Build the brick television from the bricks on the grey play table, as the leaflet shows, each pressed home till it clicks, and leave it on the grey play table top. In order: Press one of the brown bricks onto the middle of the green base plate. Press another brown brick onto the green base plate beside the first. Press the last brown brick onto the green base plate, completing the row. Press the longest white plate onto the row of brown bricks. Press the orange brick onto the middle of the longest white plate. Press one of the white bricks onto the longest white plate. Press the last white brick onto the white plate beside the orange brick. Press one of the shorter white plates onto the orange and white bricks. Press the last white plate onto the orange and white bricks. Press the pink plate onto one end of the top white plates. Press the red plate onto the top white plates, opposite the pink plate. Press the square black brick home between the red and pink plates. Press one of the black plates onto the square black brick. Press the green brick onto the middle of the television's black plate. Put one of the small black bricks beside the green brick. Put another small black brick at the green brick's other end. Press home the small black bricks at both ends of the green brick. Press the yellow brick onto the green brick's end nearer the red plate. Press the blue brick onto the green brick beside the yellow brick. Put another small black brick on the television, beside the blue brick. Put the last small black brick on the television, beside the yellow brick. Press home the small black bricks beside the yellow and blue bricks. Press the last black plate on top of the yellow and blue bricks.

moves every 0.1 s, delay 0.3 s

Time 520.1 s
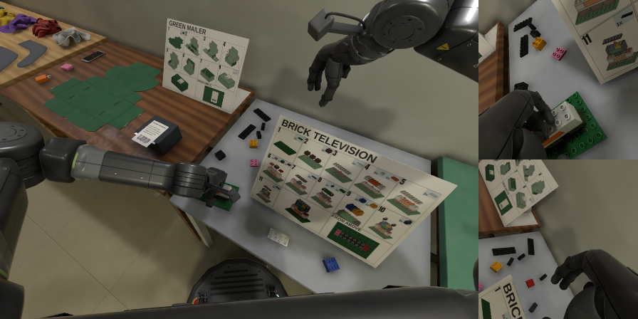C554 R548568345499600500493500600045t515517624i524576626m507577625r490540566l478539559e620541289 L484644316494599486465484408028t516483606i516424607m506456574r490460566l479461560e403566297

Li501504495
hold
hold
Li500501500
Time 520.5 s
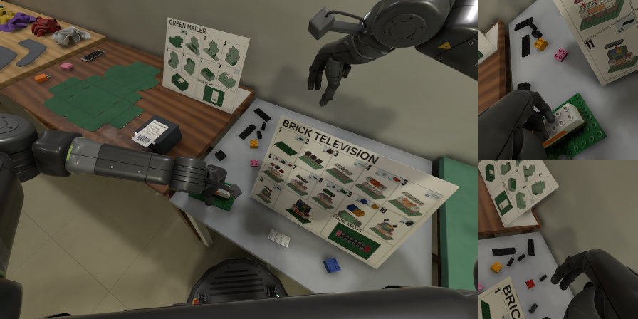C555 R549568345499600500493500600045t515517624i524576626m507577625r490540566l478539559e620541288 L484640316493598483465482408029t516483606i515421611m506456574r490460566l479461560e404562297

L503492497500501499500
L509479493
L523479485501501499500
L539494475502502498500e534508516
L551510467502502498500e549522519
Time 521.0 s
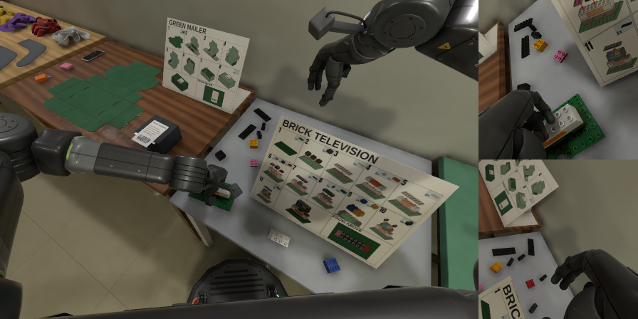C555 R549568345499600500493500600045t515517624i524576626m507577625r490540566l478539559e620541288 L485639315493598483464482408028t516483606i516424608m506456574r490460566l479461560e404562297

L555516465502502498500e557528516
L555517464502502498500e560531511
L555516465503502497500e561530505
L552515466503502497500e559529500
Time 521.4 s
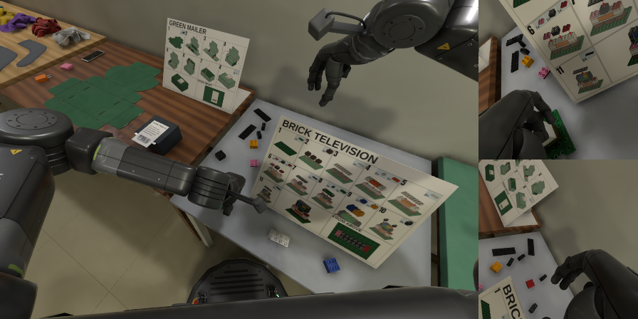C554 R549568345500600500493500600045t515517624i524576626m507577625r490540566l478539559e620541288 L501638305495599485462485409028t516483606i516424608m506456574r490460566l479461560e415564303

L547515469502502497500e553528494
L537517475e538533488
L526520482501501499500e523537483
L514517489501501499500e510530485
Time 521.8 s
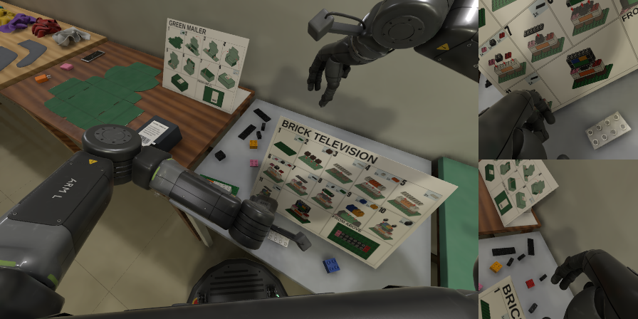C554 R548569345499600500493500600045t515517624i524576626m507577625r490540566l478539559e619541288 L523644292498599489459489409028t516483606i516424608m506456574r490460566l479461560e439576306

L505509495
L500502499
hold
hold
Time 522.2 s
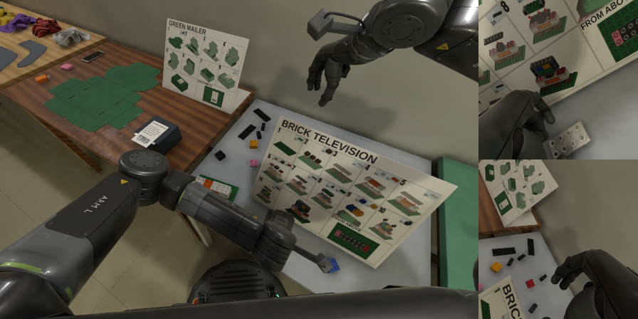C554 R548569345499600500493500600045t515517624i524576626m507577625r490540566l478539559e619541288 L533652286499599490458490410028t516483606i516424608m506456574r490460566l479461560e450589300

L499508501e497511494
L499517501e494521488
L499520501e493523486
L499516500501500499500e495518488
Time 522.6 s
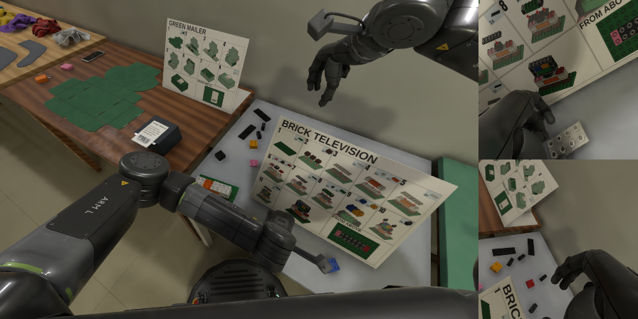C554 R548569345499600500493500600045t515517624i524576626m507577625r490540566l478539559e619541288 L533652286499599490458491410028t516483606i516424608m506456574r490460566l479461560e450590300

L499511500e496513491
L499507499t500497500i500503500e497511493
Lt501492500i501508501e499507495
Lt501489500i501511501
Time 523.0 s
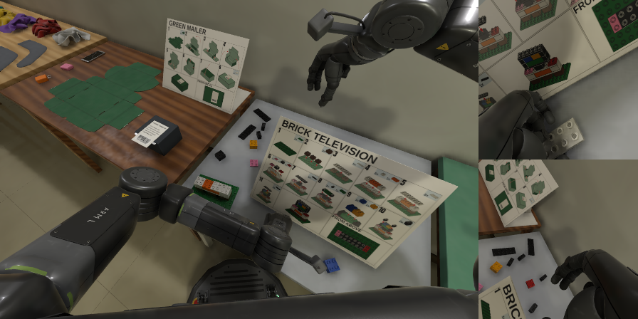C554 R548569345499600500493500600045t515517624i524576626m507577625r490540566l478539559e619541288 L533659287500600490458491410028t516483606i516424607m506456574r490460566l479461560e448598295

Lt501491500i501511501
Lt501496500i500501501
Lt500503499i501502499m500500499l500500499
Lt500501498i501504498m500500497r500500497l500500497
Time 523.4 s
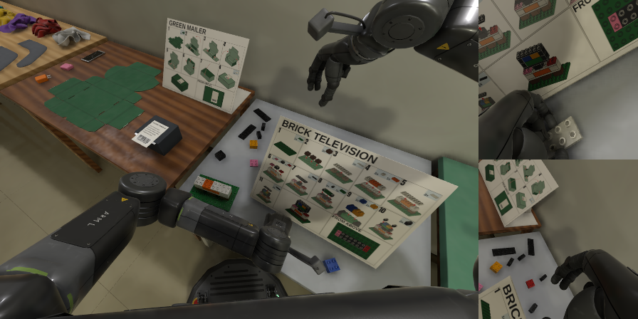C554 R548568345499600500493500600045t515517624i524576626m507577625r490540566l478539559e619541288 L533660287501600491458492410016t517475607i517432607m506456574r490460566l479461560e447600294

Li501506499
Lt500498499i500504500m500500497r500500497l501500497
L498499498t500497500m500500497r500499498
L498493498t500496499i500504500m500500497l500499499
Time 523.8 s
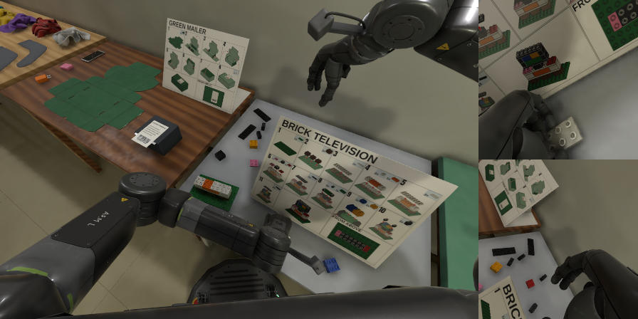C554 R548569345499600500493500600045t515517624i524576626m507577625r490540566l478539559e619541288 L533660287500600491458492410017t517477606i518433606m506456572r490460564l478461558e447600293

L498479499t500496499i501506499r500499498l500499499
L496464501t500495498i501508498m500500498l500499498
L484458510e486479514
L469460521499499500500t500493497i501509496m500499498r499499498e469474515
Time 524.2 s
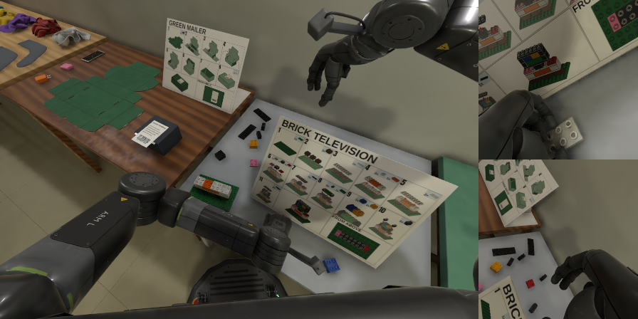C554 R548568345499600500493500600045t515517624i524576626m507577625r490540566l478539559e619541288 L533658286500600491457492410016t517475607i517433608m507456569r490459562l479460555e447600294

L456469530499498499500e452474511
L450478534499498499500t500492497i502510496m500499498r500499498l500499498e442476504
L447485536500498499500e440476497
L447487536t500491496i502511495m500500498r500499498e440475491
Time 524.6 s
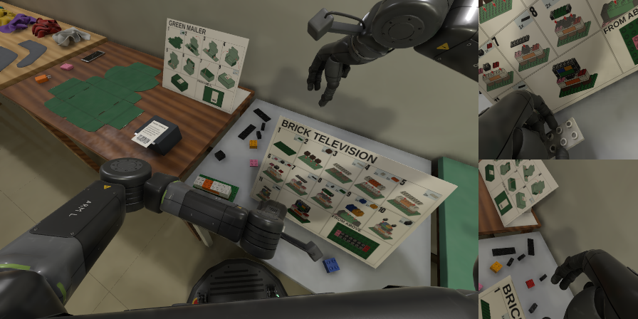C554 R548568345499600500493500600045t515517624i524576626m507577625r490540566l478539559e619541288 L525643292500600490458491410016t517475607i517433608m507456566r490458559l479459554e440593298

L446489536500498499500e441475486
L447491536
L446493537499498499500
L447495536
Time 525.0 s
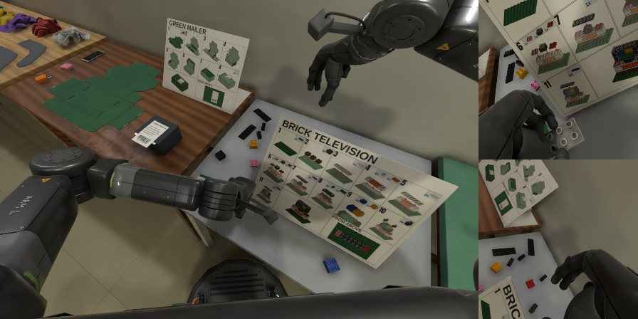C554 R549569345499600500493500600045t515517624i524576626m507577625r490540566l478539559e620541288 L504637307502599490460491409017t517475607i517434608m507455564r490457557l478458552e417583298

L450500534500498499500
L458506528e474488481
L470514520500499500500
L482519512500499500500
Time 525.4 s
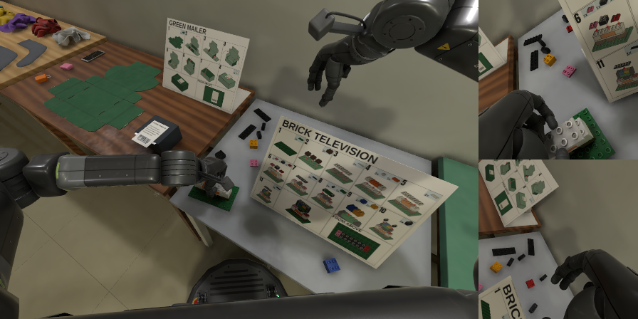C554 R549568345499600500493500600045t515517624i524576626m507577625r490540566l478539559e620541288 L483635321503599489462491408016t517475607i517434608m507455564r490457557l478458552e397574289

L492515504
hold
hold
hold
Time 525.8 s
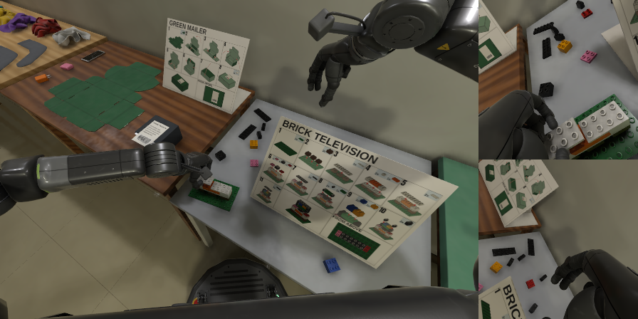C554 R549569345499600500493500600045t515517624i524576626m507577625r490540566l478539559e620541288 L472641329504599489464491407016t517475607i517434608m507455564r490457557l478458552e389572283

hold
hold
L501499499
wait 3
L499503500500501498500
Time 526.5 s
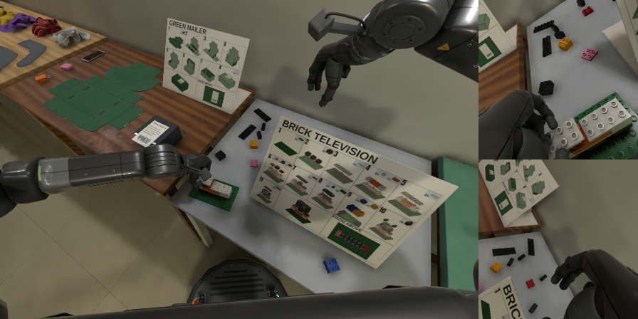C554 R549569345500600500493500600045t515517624i524576626m507577625r490540566l478539559e620541288 L472641329504599489464491407016t517475607i517434608m507455564r490457557l478458552e389573283

L498507500500502497500
L498508499
L500506498
L501504498
L501503499
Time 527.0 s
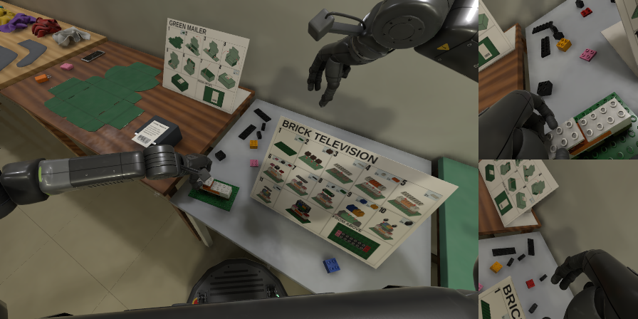C554 R549569345499600500493500600045t515517624i524576626m507577625r490540566l478539559e620541288 L472643329506599489462492408016t517475607i517434608m507455564r490457557l478458552e389574282

L500502500
L500502500
hold
hold
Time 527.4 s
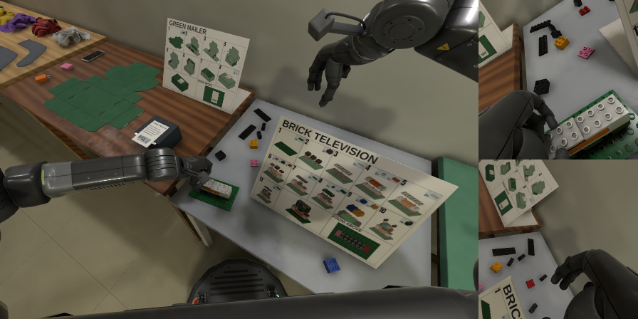C554 R549569345499600500493500600045t515517624i524576626m507577625r490540566l478539559e620541288 L472645329506599489462492408016t517475607i517434608m507455564r490457557l478458552e389575282

L500499499t500495498i501506498m500500499
Lt500500501i500501500m500499500
Lt500501500i500499500m500500501
L500498499t500502500i500498500m500500501
L499493499t500503500i500497500
L499488497500500501500t500503500i500497500
L494488486497500507500t498507500i499492500m500501503r500501502l500501502
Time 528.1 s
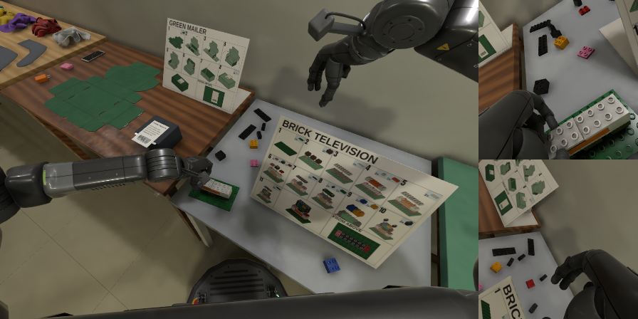C554 R549569345499600500493500600045t515517624i524576626m507577625r490540566l478539559e620541288 L473646329507599489462492408018t517476608i517433608m507455564r490457557l478458552e389575282

L490492474495500513500t499504499i499493499m500501506r500500504l500502505e502488507
L492497478496500511500m500501507r500502505l500501504
L497501491m500500506r500500504l500500503
L499504499499500501500r500500502
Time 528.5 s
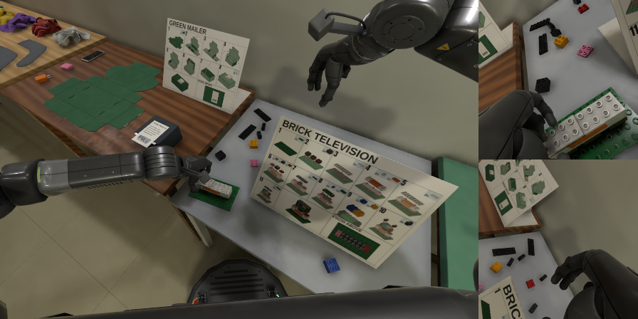C554 R549569345500600500493500600045t515517624i524576626m507577625r490540566l478539559e620541288 L471642326501599486463487408026t516482608i517426608m507456566r490458558l478459553e389574282

L500505500m500500502r500500502l500500502
L499507499499500501500r500500502
L497510498
L496514497r500501501
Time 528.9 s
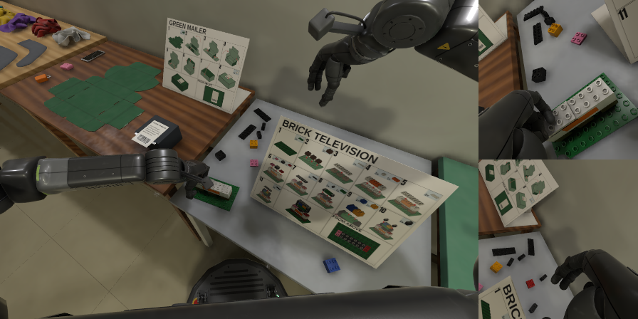C554 R549568345499600500493500600045t515517624i524576626m507577625r490540566l478539559e620541288 L469643322494598484464482408028t516483607i516424607m507456573r490458563l478460557e389572284

L494518496498499502500i499499502r500501501l501501501
L493521495496499502500i499498504
L492524494495499503500r500501501
L492524493i499496507
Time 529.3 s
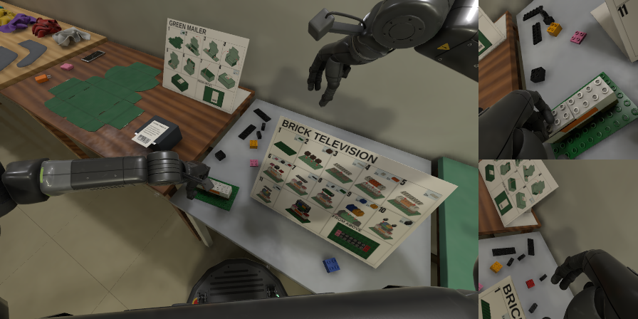C554 R549568345499600500493500600045t515517624i524576626m507577625r490540566l478539559e620541288 L469644323494599485464484408027t516483607i517425604m507456574r490459565l478460558e390573284

L492521493i498495508
L496505494494499502500i498493509
L498490495495499501500i498492509
L499486497497500500500i498493507
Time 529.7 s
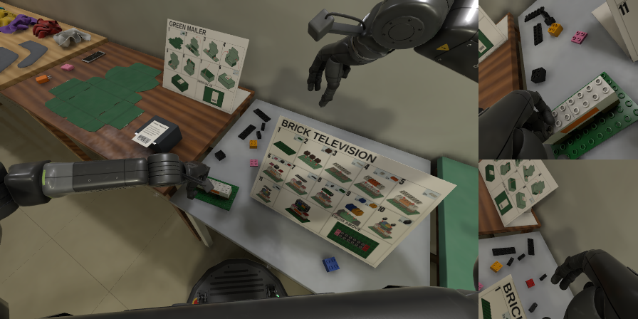C554 R549568346499600500493500600045t515517624i524576626m507577625r490540566l478539559e619541289 L469645324494599487464486408026t516483607i517428603m507456574r490460566l479461559e389574284

L500488500498500500500i499496503
L501492499i500502498
Li501504496
Li501503496
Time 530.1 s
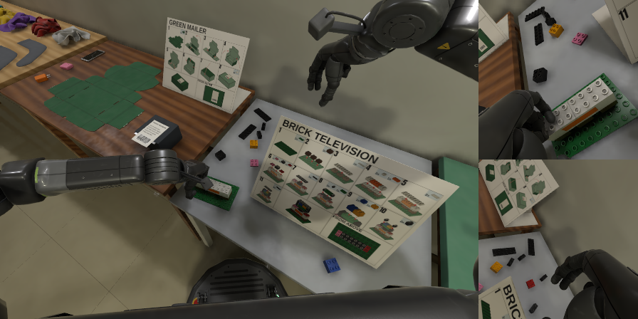C555 R549568345500600500493500600045t515517624i524576626m507577625r490540566l478539559e620541288 L469641322494599484464483408030t516483607i515420612m507456574r490460566l479461559e389572283

hold
hold
hold
L501485499500502500500e499488503
L504472500501505500500
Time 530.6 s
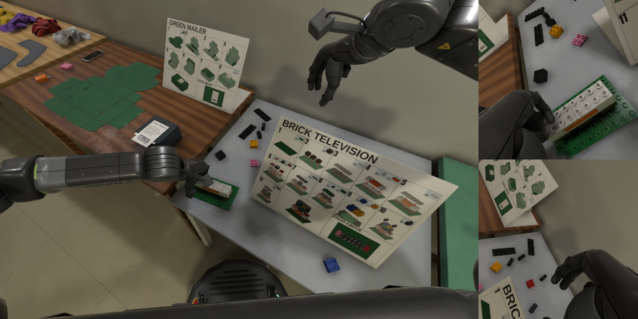C555 R549568345499600500493500600045t515517624i524576626m507577625r490540566l478539559e620541288 L469640322493598483464482408028t516483607i516423608m507456574r490460566l479461559e389571284

L514468501501513499500
L524476502501521499500
L531482503501525499500
L531487504501525499500
